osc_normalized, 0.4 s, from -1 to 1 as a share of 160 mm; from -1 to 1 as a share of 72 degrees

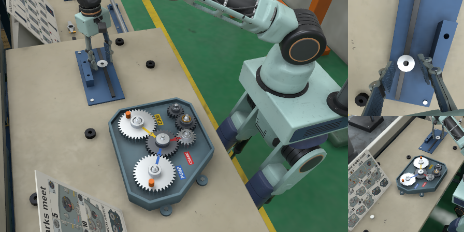R 475 -397 32, -6 11 -99, 90 44 0, 52. Base. Camera 605 551 828, -27 -60 -75, -94 34 7

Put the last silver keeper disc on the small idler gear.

[0.000, 0.000, 0.000, 0.000, 0.000, 0.000, 0.65, 0.000, 0.000, 0.000]
